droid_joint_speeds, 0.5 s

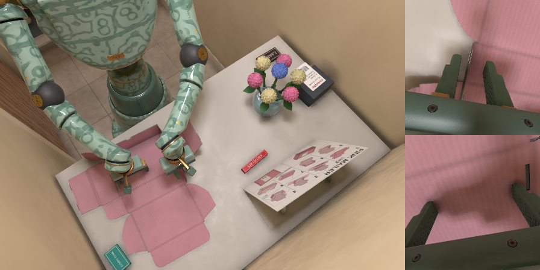R joints 53 1 -60 42 70 -91 54, 521 -75 15, 0 0 -100, 15 -99 0, 100. L joints 54 6 -58 51 59 -88 75, 584 106 66, 25 4 -97, 18 -98 0, 31. Torso joints 441. Base. Camera 859 106 1148, -34 10 -94, 31 95 -1

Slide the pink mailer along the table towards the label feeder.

[0.00, 0.00, 0.00, 0.00, 0.00, 0.00, 0.00, 0.09, 0.01, -0.01, 0.00, -0.02, 0.00, 0.01, -0.01, 1.00, 0.000, 0.000, 0.000, 0.000]
